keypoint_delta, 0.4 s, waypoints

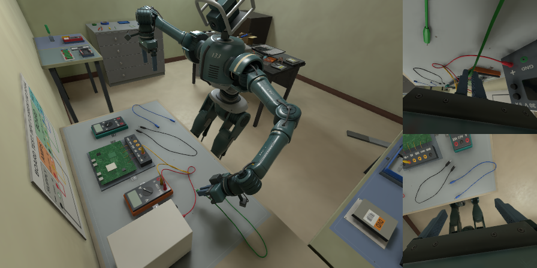R -240 384 959, 0 100 0, -57 0 82, 110. L 42 629 387, -63 73 26, -55 -18 -82, 10. Base. Camera 709, 4 66 75, 100 -6 0

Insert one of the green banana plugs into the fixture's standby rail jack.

R500500500 L416457592499501472495513441 B500500500
